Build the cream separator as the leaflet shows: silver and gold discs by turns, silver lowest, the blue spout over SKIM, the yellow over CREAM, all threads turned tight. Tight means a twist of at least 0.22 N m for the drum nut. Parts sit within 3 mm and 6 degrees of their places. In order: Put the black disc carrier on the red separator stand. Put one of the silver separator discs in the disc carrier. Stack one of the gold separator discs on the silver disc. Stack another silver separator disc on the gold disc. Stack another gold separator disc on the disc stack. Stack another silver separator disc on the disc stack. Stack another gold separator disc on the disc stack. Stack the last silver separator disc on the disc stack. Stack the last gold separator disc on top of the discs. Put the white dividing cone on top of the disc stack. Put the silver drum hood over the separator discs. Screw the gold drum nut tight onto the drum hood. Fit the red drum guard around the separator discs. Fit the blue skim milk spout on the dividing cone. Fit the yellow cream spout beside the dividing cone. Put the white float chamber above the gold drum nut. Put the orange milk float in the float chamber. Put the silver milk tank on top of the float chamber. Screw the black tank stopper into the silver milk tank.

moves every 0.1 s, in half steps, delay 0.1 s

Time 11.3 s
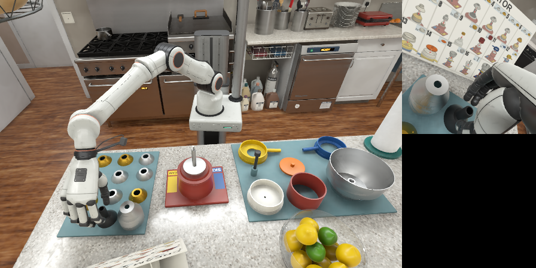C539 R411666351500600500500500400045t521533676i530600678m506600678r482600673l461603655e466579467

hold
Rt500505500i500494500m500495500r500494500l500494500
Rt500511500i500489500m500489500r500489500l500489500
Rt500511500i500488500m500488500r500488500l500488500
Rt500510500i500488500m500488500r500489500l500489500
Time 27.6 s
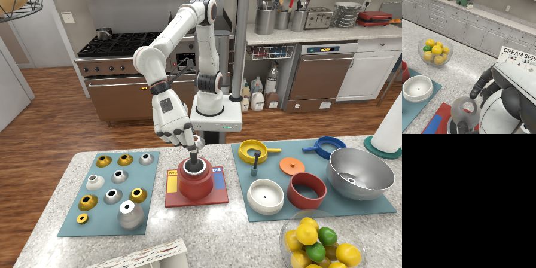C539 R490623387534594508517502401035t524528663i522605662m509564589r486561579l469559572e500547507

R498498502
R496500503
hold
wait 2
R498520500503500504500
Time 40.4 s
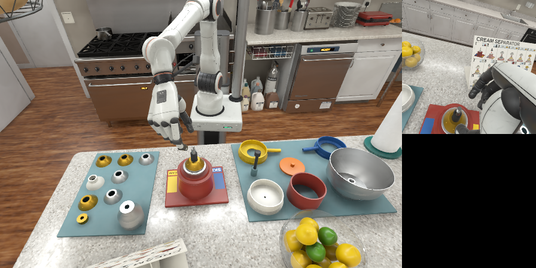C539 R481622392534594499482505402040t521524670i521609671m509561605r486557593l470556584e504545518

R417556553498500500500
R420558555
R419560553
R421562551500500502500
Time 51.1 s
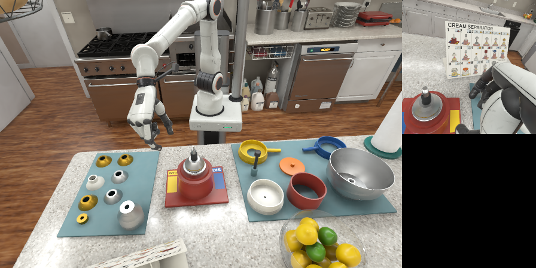C539 R460630399534594491464504407040t522524669i521608670m509562605r486557594l470555584e504545520

R404554545500514502500
R404556545500516502500
R405558543501516504500
R406562545501516504500
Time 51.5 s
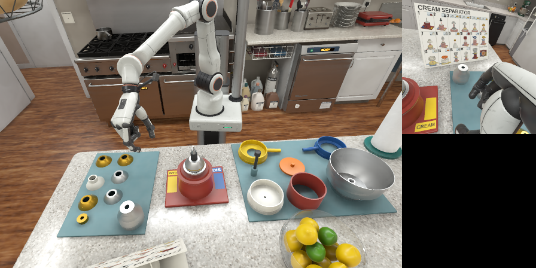C539 R439642409533594486453503412040t522524669i521608670m509562605r486557594l470555584e499546516

R407564543500516502500
R413566542500516502500
R421568537501516504500
R432568533501516504500
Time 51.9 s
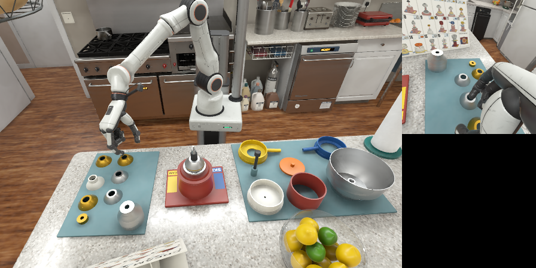C539 R416658419530594482442503419040t522524669i521609670m509562605r486557594l470555584e486549510

R457556521500512502500
R479542511500508502500
R494522503
R502506502501502504500
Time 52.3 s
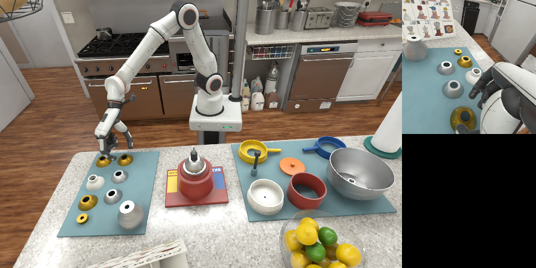C539 R407668423529594480436503423040t522524669i521609670m509562605r486557594l470555584e480551508

hold
hold
hold
hold
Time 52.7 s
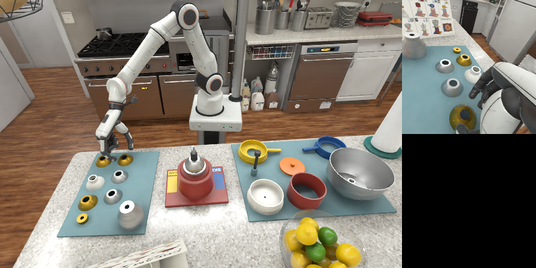C539 R407669423527594480435503424040t522524669i521609670m509562605r486557594l470555584e480551508

R502498498
hold
R502498500
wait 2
R502520502
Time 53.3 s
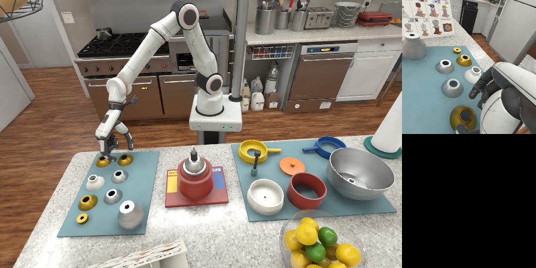C539 R407669423527594480435502424040t522524669i521609670m509562605r486557594l470555584e480551508

R502540502
R502548502
R502540502
R500522502
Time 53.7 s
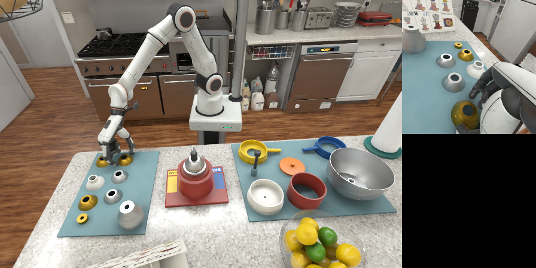C539 R407678422527594480436502424040t522524669i521607670m509562605r486557594l470555585e476553505

Ri500502501
hold
Rt498500500
R504514501t498502496i499499495
R504518501t499505491i500496491
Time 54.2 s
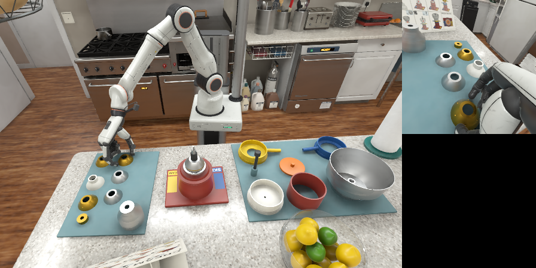C539 R407678423527594480435502424039t523524668i522608669m509562605r486557594l470555585e476553505

R502522502t499505491i501495491
R502518500t500505491i502496492
R502514500t498505501i500496501r500500499
Rt498513501i501487501m500500496r500500496l500501497
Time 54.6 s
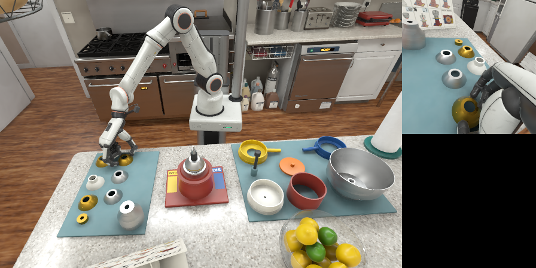C539 R407681423527594480435503424036t525527659i523607659m509562605r486557594l470555585e475553504

R502508500t498521499i502479498l501500496
R504504501t499525495i503478494m500500495r500500496l501501496
R504492501t500525492i504478491m500500496r500500496l501501496
R504478501i504477491m500500496r500500496
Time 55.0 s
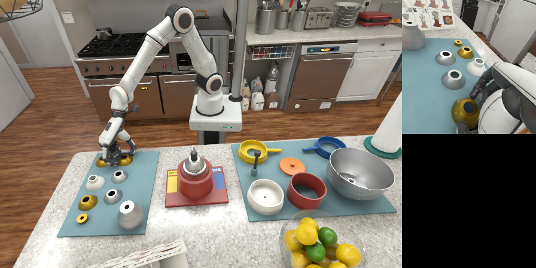C539 R407679423527594480435503424034t524528663i522605663m509562600r486557589l470556580e475553504

R504460499m500500496r500501496l500501497
R508442497500498500500m500500496r500501496l500501497
R517432493500494500500m500500496r500501496l500501497
R536420484500490500500m500500496r500501496l500501497
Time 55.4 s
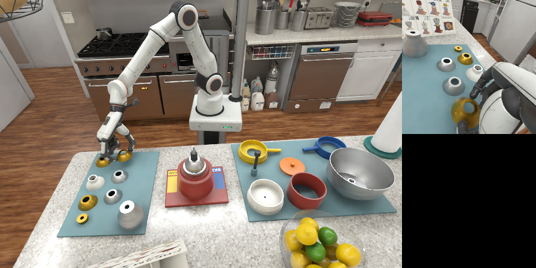C539 R408670422527594480436502423034t525528662i522604662m509562594r486557584l469558576e479551507

R553412476500486498500m500501496l500501497
R568414469500486498500r499502498l500501498
R578422466500486500500
R585428462500484498500
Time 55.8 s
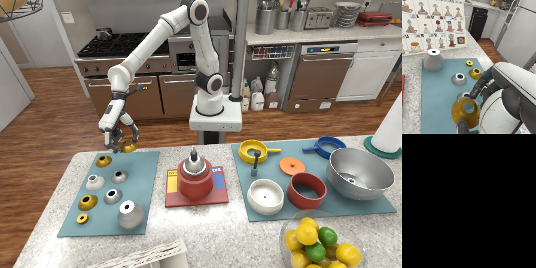C539 R423650416529594483444502417035t525528662i522604662m509563590r486559580l469559572e494547514

R587432462502484498500m500501499r500502499
R589436460502484498500
R591442460500484498500
R595446459500486498500
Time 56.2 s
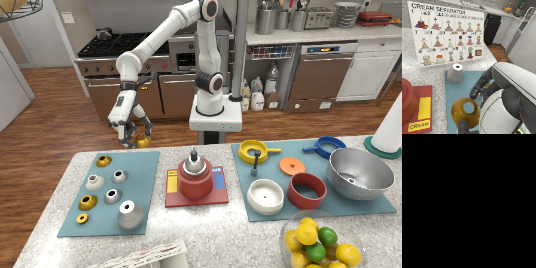C539 R440638408530594487453503412035t525528662i522604662m509564589r486561580l469559572e500545517

R596448457499486496500
R596452457498484498500
R596456457500484498500
R598460456500484498500
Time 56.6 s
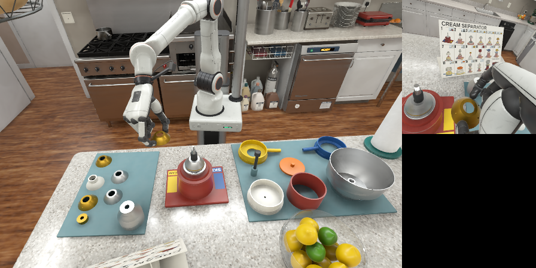C539 R461627399532594490463503407035t525528662i522604662m509564589r486561580l469559572e505545521

R598466456499482496500
R596476457497482496500
R585488460498482498500
R560504472498486498500
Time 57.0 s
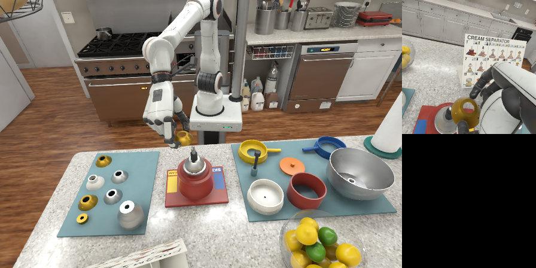C539 R483621389533594495476503403035t525528662i522604662m509564589r486561580l469559572e506545520

R536514484499490496500
R515512494499494496500
hold
hold
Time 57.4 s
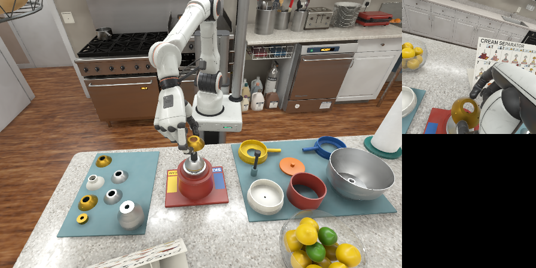C539 R490623386534594497482503402035t525528662i522604662m509564589r486561580l469559572e504545517

hold
hold
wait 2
R499500504
hold
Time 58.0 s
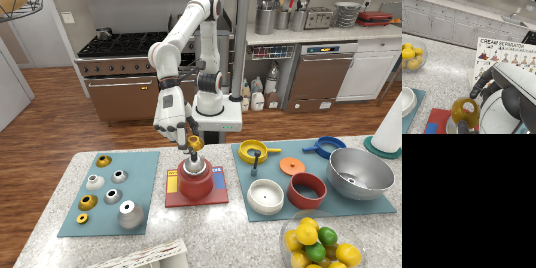C539 R490623386534594497482503402035t525528662i522604662m509564589r486561580l469559572e505545517

hold
hold
R498518500500500502500
R496540501502500502500
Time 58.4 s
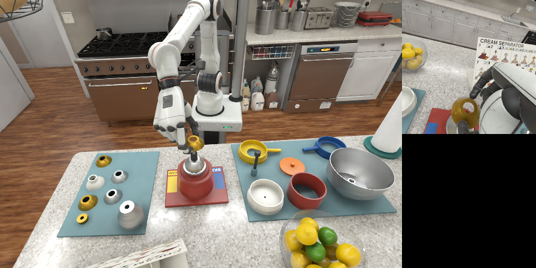C539 R489623386534594497482503402035t525528662i522604662m509564589r486561580l469559572e505545517

R498554502
R498554502
R498544502
R500534502
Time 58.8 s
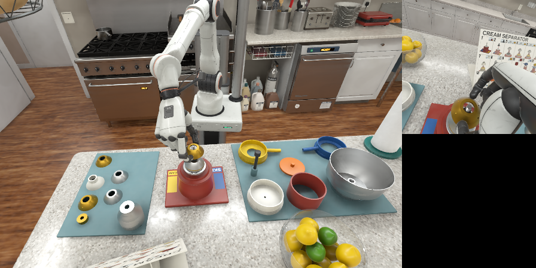C539 R489635386534594498482504402035t525528662i522604662m509564589r486561580l469559572e503546514

R500530502
R500530502
R500530502
R498528502
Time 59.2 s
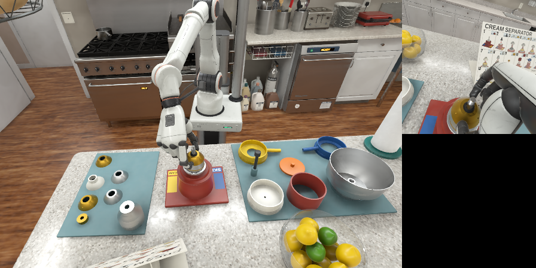C539 R489641386534594498482504402035t525528662i522604662m509564589r486561580l469559572e503546512

R500514502
hold
R500498502
hold
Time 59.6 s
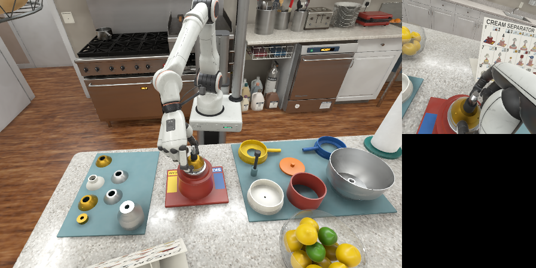C539 R489645386534594498482504402035t525528662i522604662m509564589r486561580l469559572e502546511

Rt500519494i503483494
R500500502t500506499i501494499
Rt500499501i500500501
R500502502t500499503i499501503
Rt500499504i499503505
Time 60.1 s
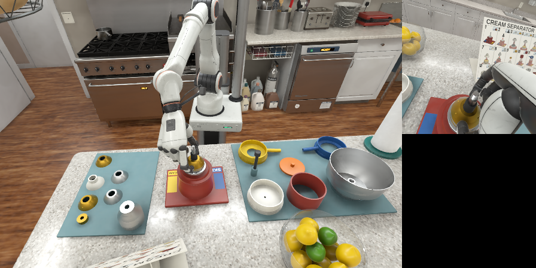C539 R489645386534594498482504402036t524527663i522604663m509564589r486561580l469559572e502546511

Rt500497505i500502505
R498496502t500498505i500502505
R500476502t499498504i500501504
R500450502i500501502
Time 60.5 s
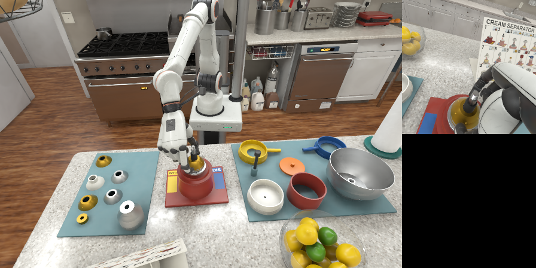C539 R489645386534594498482504402041t525524669i522608669m509564589r486561580l469559572e502546511

R500422502t499500499m500499504r500499502l500499502
R498404502t499500498i500500499m500499508r500498506l501496504
R500404502t498500499m500499508r500498505l500499506
R494418501m500500509r500498509l501499504
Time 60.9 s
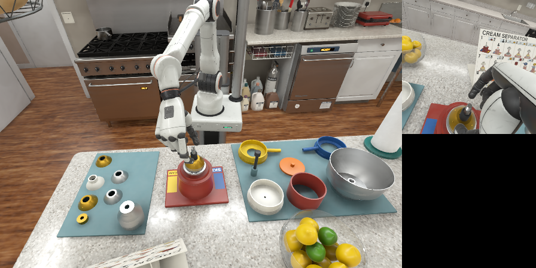C539 R489630387534594497482504402041t523523670i522609671m509563593r486559582l469557574e504545516

R469458495m500499507l501499507
R438502491m500499506r500499506
R415532487l501499504
R403542485r500500502
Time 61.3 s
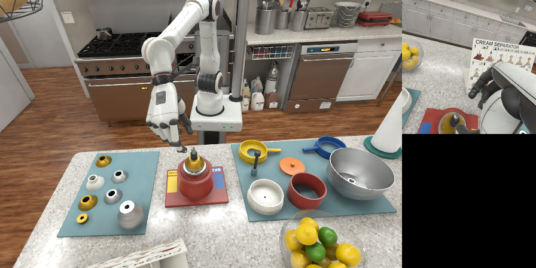C539 R482620386533594498482504402041t522523670i522609671m509562604r486557592l470556583e503546514

R401546485l500500501
R401548487m500500501
R401552487
R403552487
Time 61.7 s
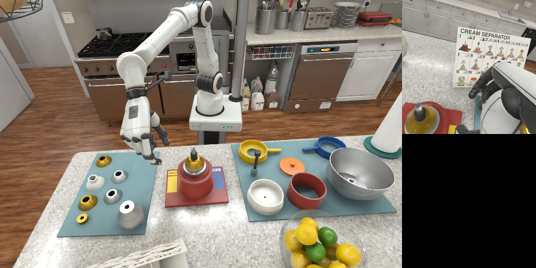C539 R460630382534594498483504402040t522523670i522609671m509562605r486557594l470555584e493549502

R405554486496502503500
R405556488
R405558488
R407558488
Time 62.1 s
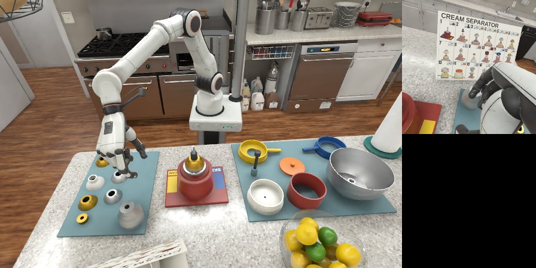C539 R439643379534594497483504402040t522523670i522609671m509562606r486557594l469555584e481555491

R411562488
R413566487
R425566489
R438564491
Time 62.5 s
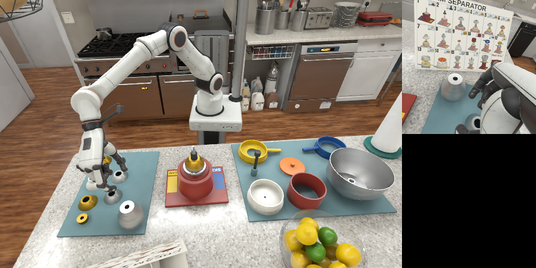C539 R419657376534594497483504402040t522523670i522609671m509562606r486557594l469555584e467566482

R461552496496502501500
R482536499
R496516499
R502504500
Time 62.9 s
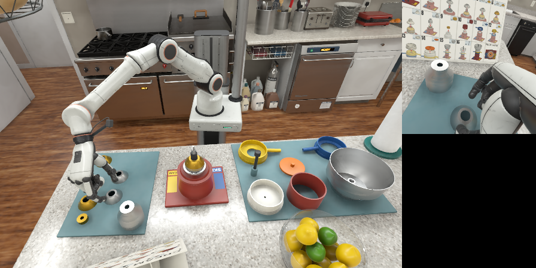C539 R408669374535594496482503402040t522523670i522609671m509562606r486557594l469555584e458575477

R502498502500500502500
hold
hold
hold
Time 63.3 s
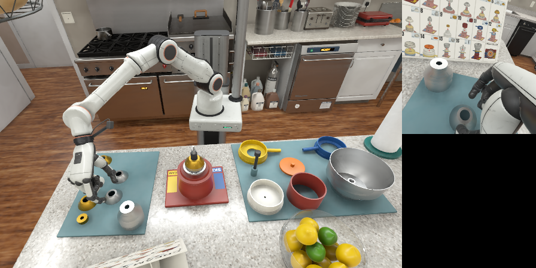C539 R408669374534594496482503402040t522523670i522609671m509562606r486557594l469555584e458575477

hold
R504498501
hold
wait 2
R503518504
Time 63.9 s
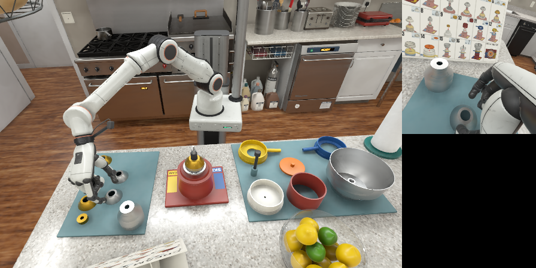C539 R409669374534594496482503402040t522523670i522609671m509562606r486557594l469555584e459575477

R503538504
R502546502
R500536502
R501520504
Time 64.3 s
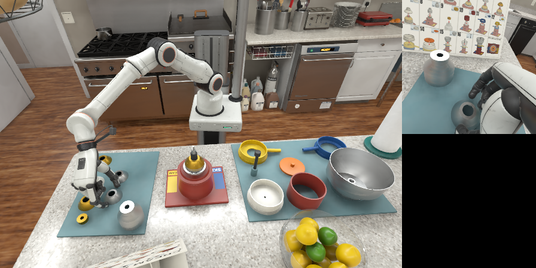C539 R409677374534594496482503402040t522523670i522609670m509562606r486557594l469555584e457577476

R503510504
Rt499500500i499501501
R503510504
R503512504t499503496i499498495
R503516504t500505491i500496491
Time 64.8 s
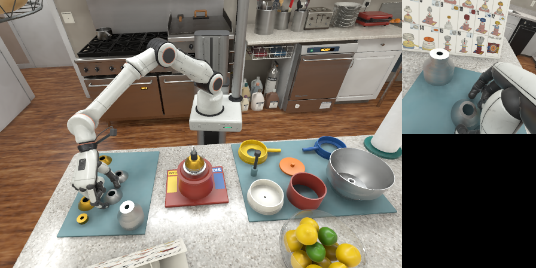C539 R409678374534594496482502402040t522523669i522608670m509562606r486557594l469555584e457578476

R503520504t500505491i501495491
R502516502t500505491i502496492
R502512502t498504501i500496501m500500499
R502510502t498512501i501487500m500500496r500500496l501501497
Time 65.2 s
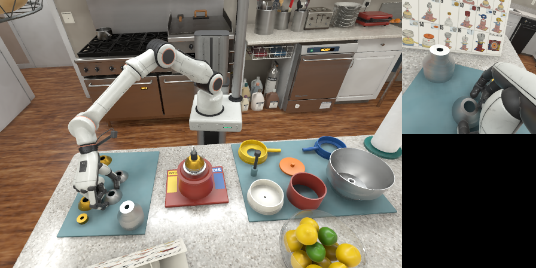C539 R409680374534594496482503402035t524527660i523606660m509562605r486557594l469555584e456579475

R502506502t499521499i502479498m500499495l501501496
R505502503t499524495i503477494m500500495r500500496
R505492503t500524493i504477492m500500495r500500496l501501496
R503478504t500524492i504477491m500500496r500500496
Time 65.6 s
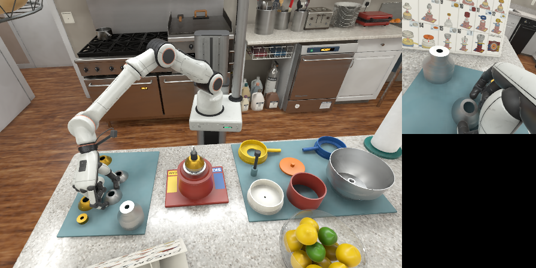C539 R409679374534594496482503402034t523528663i522605663m509562600r486557589l470556580e457578475

R502458502m500500496r500501496l501501497
R507438503m500500496r500501496l500501497
R515424504m500500496r500501496l500501497
R533408507m500500496r499501496l500501497
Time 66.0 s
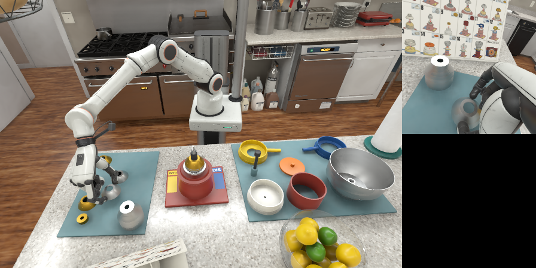C539 R410667374534594496482502402034t523528663i522605663m509562593r486558583l470558575e460573478

R554398508
R571398511m500502498r499502498l500501498
R583408513
R594416516
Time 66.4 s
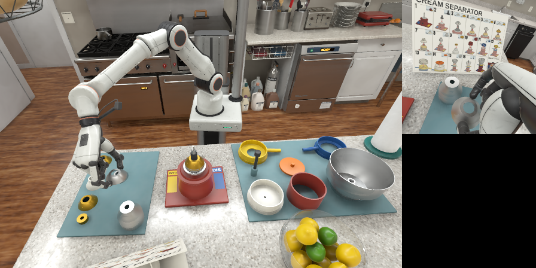C539 R424646376533594495482502402035t523528663i522605663m509563590r486560580l469559573e472561486

R598424517m500501499r500502499
R604430518
R608436518
R612444519
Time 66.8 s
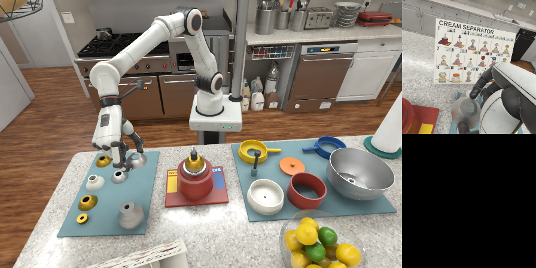C539 R443633379533594495481502402035t523528663i522605663m509564589r486561580l469559572e484553494

R614450519
R616456518
R616462518502498498500
R614476519
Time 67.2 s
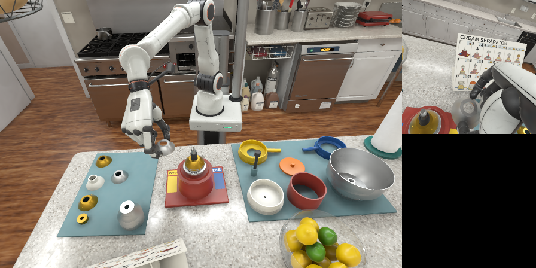C539 R468622383533594496481502402035t523528663i522605663m509564589r486561580l469559572e497547507

R606488518
R577506514
R544516509
R517514503
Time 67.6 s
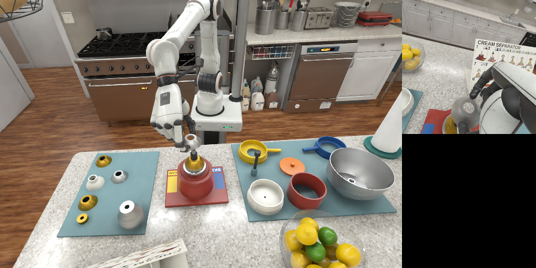C539 R489622386533594496482503402035t523528663i522605663m509564589r486561580l469559572e505545518

R504504501
hold
R498498502500500498500
hold
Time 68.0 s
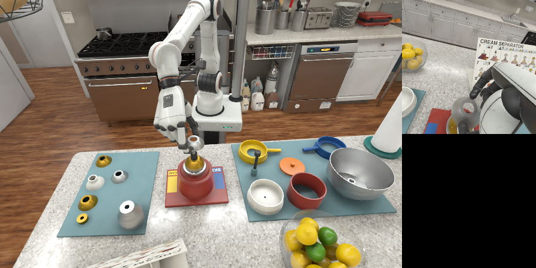C539 R490623386534594496482503402035t523528663i522605663m509564589r486561580l469559572e505545518

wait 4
R498500500
hold
hold
hold
